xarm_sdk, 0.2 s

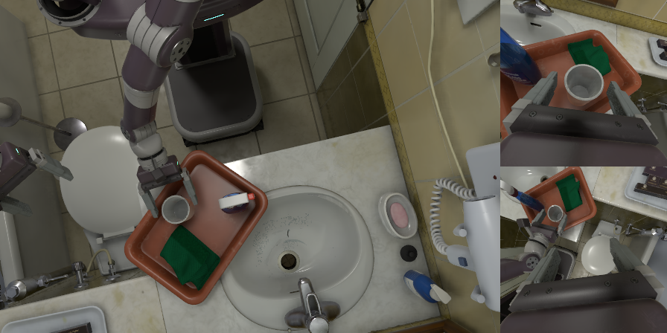R 419 -325 332, 37 23 -90, 48 -88 -2, 94. L 495 -133 101, 84 8 -53, 8 -100 -2, 94. Camera 521 62 1078, -8 1 -100, 23 97 -1
right.set_servo_cartesian([418.6, -325.5, 332.4, -178.5, -25.7, 28.0])
right.set_gripper_position(850)
left.set_servo_cartesian([495.1, -133.4, 100.5, -178.0, -57.7, 3.0])
left.set_gripper_position(848)

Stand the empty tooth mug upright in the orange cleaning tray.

right.set_servo_cartesian([418.6, -325.2, 332.6, -178.6, -25.7, 28.0])
left.set_servo_cartesian([470.6, -136.2, 149.3, -178.3, -49.4, 3.8])
